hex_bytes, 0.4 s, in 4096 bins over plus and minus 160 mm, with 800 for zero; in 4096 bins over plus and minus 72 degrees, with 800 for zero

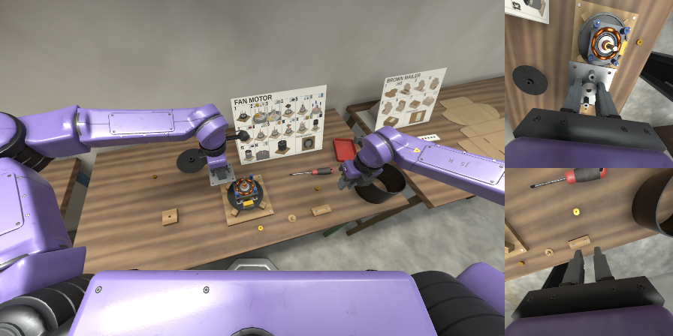R 320 542 278, 0 100 0, 99 0 10, 22. L -103 497 303, 0 100 0, 26 0 -97, 28. Base. Head 0 57. Camera 713, 0 84 54, 100 0 0

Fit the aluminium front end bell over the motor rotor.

800800800800800800C4FA3F8D27DA7FE80A7F3D10800800800800800
